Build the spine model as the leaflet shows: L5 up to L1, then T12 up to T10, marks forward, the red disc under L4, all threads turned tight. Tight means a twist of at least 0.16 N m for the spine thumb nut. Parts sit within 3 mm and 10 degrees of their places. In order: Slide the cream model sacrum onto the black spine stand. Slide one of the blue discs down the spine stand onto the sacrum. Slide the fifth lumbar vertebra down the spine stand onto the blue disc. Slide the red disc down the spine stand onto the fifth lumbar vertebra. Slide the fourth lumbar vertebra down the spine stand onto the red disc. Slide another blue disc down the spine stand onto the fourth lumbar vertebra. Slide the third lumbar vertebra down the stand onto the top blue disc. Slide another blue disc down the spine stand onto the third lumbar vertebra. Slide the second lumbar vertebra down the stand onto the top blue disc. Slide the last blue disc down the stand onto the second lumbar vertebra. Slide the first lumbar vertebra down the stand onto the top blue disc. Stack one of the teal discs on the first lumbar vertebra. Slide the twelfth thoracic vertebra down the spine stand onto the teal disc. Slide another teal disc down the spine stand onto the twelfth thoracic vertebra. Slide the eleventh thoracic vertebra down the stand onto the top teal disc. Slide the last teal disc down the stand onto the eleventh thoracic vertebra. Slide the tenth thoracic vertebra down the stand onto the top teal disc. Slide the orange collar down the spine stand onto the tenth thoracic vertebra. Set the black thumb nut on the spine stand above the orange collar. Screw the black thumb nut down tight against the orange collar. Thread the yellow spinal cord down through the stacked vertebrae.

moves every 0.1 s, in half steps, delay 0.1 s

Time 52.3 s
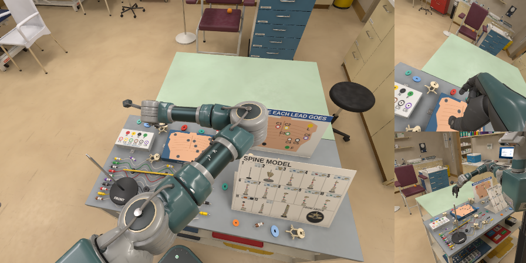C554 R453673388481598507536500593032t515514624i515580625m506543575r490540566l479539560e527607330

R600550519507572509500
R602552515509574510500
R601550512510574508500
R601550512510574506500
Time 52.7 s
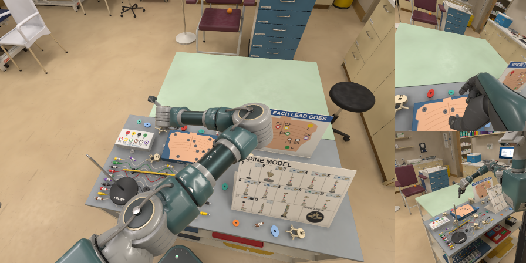C554 R474683393482596521577501563032t515514624i515580625m506543575r490540566l479539560e529607328

R599550512511572504500
R599550512512572503500
R600550510510572502500
R599550512511574500500
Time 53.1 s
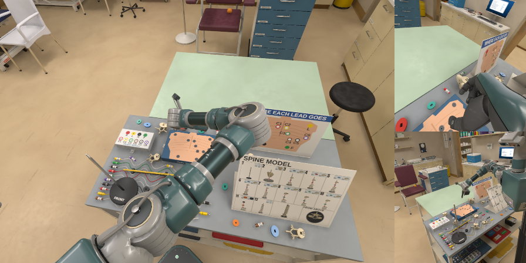C554 R495694396494593535598500517032t515514624i515580625m506543575r490540566l479539560e528607330

R597550511512574498500
R596550513512572498500
R594548512512570498500
R588546512510566496500e444524542
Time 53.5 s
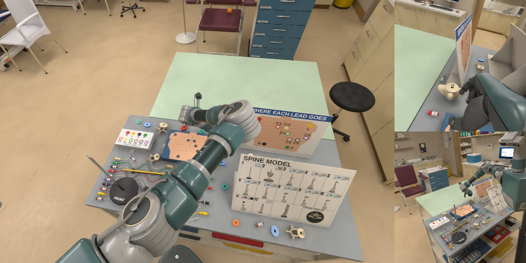C554 R516704400514590541594500466032t515514624i515580625m506543575r490540566l479539560e522611335

R576540509509558495500e437524544
R560528511506548496500e440528536
R543520505503534497500
R529514499501522498500
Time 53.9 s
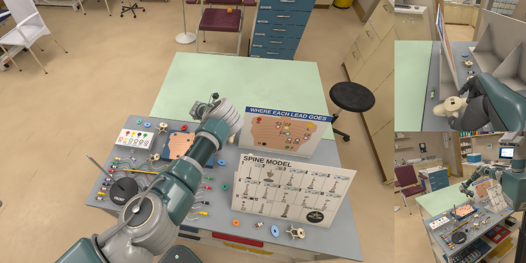C554 R532712403533587536574500433032t515514624i515580625m506543575r490540566l479539560e511616342

R514506497501510498500
hold
hold
hold
R500498496
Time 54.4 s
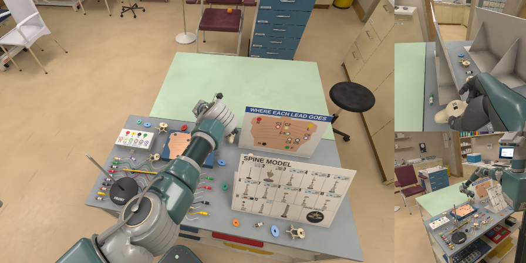C554 R535714403536587535570500428032t515514624i515580625m506543575r490540566l479539560e507619344

hold
R500496494
R501496492
hold
R500496496
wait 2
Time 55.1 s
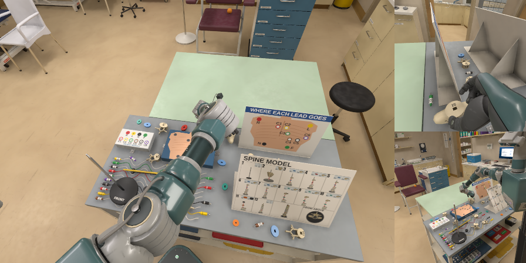C554 R535713402536587535570500428032t515514624i515580625m506543575r490540566l479539560e508618343

R500498496
Re504514495
hold
R502498494e507518492
R500498496e508518490
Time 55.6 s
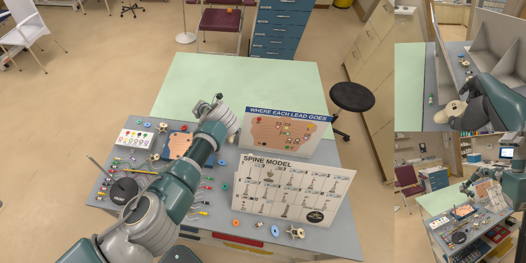C554 R535713402536587534570500428032t515514624i515580625m506543575r490540566l479539560e509620342

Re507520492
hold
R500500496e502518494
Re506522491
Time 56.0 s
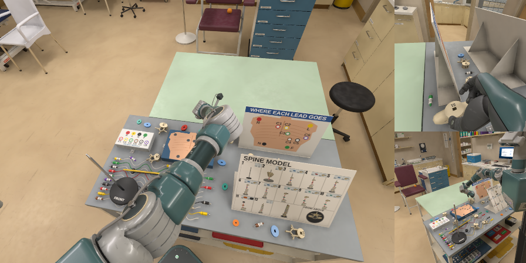C554 R535713402536587535570500428032t515514624i515580625m506543575r490540566l479539560e511622341

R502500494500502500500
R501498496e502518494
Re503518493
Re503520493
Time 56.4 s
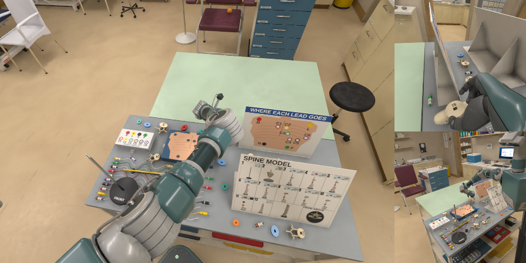C554 R535713403536587535569500428032t515514624i515580625m506543575r490540566l479539560e513625339

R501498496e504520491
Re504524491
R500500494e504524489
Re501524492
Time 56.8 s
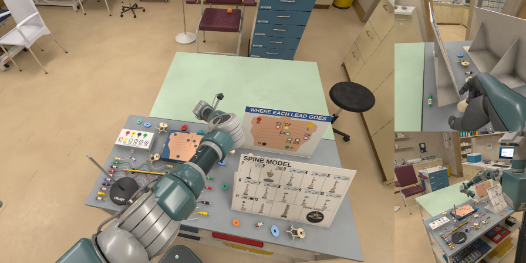C554 R535713403536587535569500428032t515514624i515580625m506543575r490540566l479539560e515628337

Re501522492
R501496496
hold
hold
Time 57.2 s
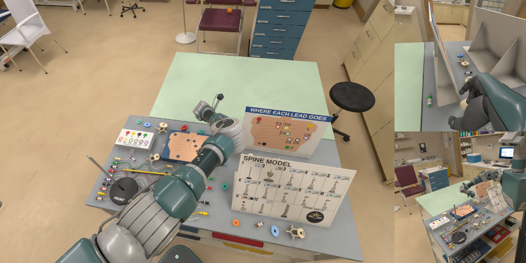C554 R535713402536587535569500428032t515514624i515580625m506543575r490540566l479539560e516630336

hold
R499498487500502500500
R499498471
R497496454500504500500
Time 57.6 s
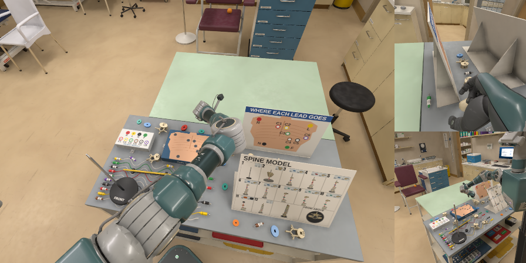C554 R535713400536587534569500427032t515514624i515580625m506543575r490540566l479539560e517629335

R495496442500506500500
R495496438500508500500
R495496438500508500500
R495496448499506502500
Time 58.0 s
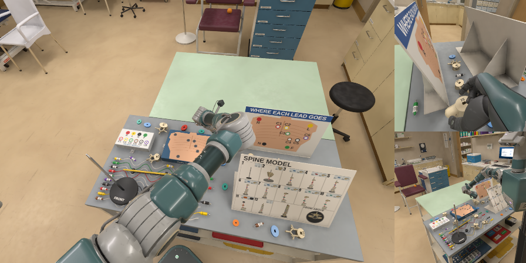C554 R534713390538586533566500425032t515514624i515580625m506543575r490540566l479539560e520622334

R496498462499504502500
R497498480
R499498491500502500500
hold
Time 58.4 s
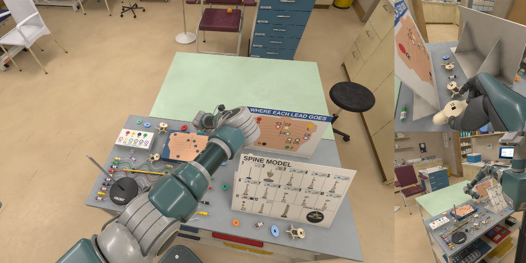C554 R534713383538587532564500423032t515514624i515580625m506543575r490540566l479539560e522616334

hold
hold
hold
R501508496500498500500
R505518498500496500500
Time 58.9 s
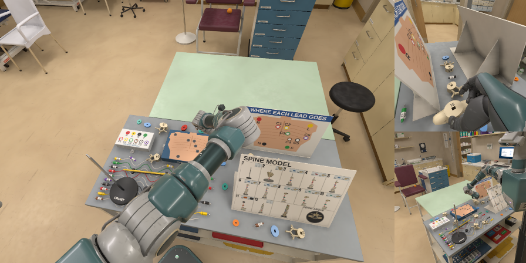C554 R534713384538587532564500423032t515514624i515580625m506543575r490540566l479539560e522616334

R507530499500496500500
R509536499500496500500
R507538499500496500500
R504534500
